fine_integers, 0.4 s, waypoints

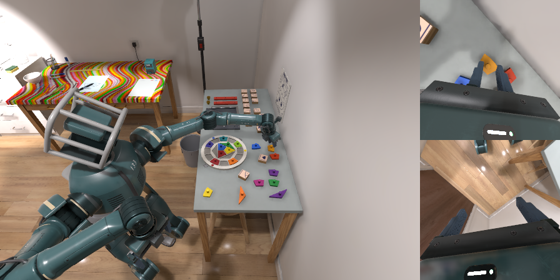R 398 -123 282, 0 0 -100, 0 100 0, 110. L 498 696 53, 16 29 -94, 88 -48 0, 28. Base. Camera 697 -232 967, -40 59 -70, 85 53 -4
39784,-12339,28246,2,31413,4,11000,49805,69599,5267,-25292,-14973,-4361,2832,0,0,0

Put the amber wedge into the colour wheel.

39782,-12346,28238,2,31416,5,11000,49592,69748,4543,-25285,-14981,-4465,2832,-5,13,0
